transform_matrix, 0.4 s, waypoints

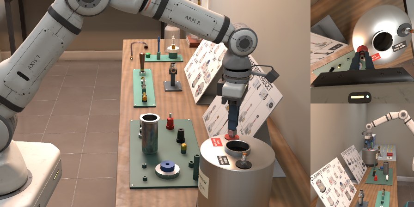R 648 131 1031, 0 -1 -100, -25 -97 1, 14. Camera 546 -947 1556, -8 91 -40, 100 10 1
matrix: 0.968 -0.252 0.004 0.648 -0.252 -0.968 -0.009 0.131 0.006 0.007 -1.000 1.031; gripper: 0.014

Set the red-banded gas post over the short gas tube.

matrix: 0.968 -0.252 0.004 0.649 -0.252 -0.968 -0.009 0.130 0.006 0.007 -1.000 1.027; gripper: 0.009
